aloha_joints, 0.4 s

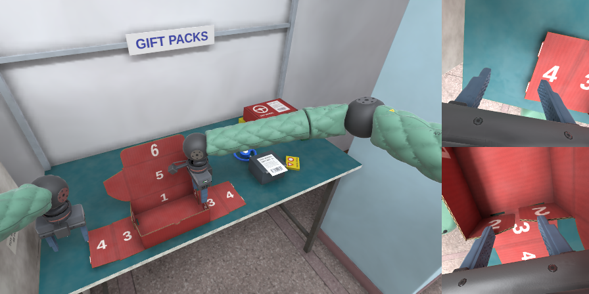R joints 81 10 -99 85 82 -78 -22, 763 170 84, 0 0 -100, 99 15 0, 63. L joints 96 72 -118 100 84 -70 38, 697 587 80, -2 7 -100, 17 -98 -7, 70. Torso joints 739. Base. Camera 148 303 773, 75 -26 -61, -32 -95 1
[1.673, 1.261, -2.067, 1.739, 1.468, -1.215, 0.670, 0.64, 1.422, 0.172, -1.733, 1.477, 1.435, -1.368, -0.390, 0.57, 0.739, 0.000, 0.000, 0.000]

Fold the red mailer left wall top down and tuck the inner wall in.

[1.616, 1.252, -2.095, 1.679, 1.483, -1.115, 0.620, 0.64, 1.414, 0.172, -1.739, 1.473, 1.430, -1.362, -0.391, 0.58, 0.738, 0.000, 0.000, -0.001]
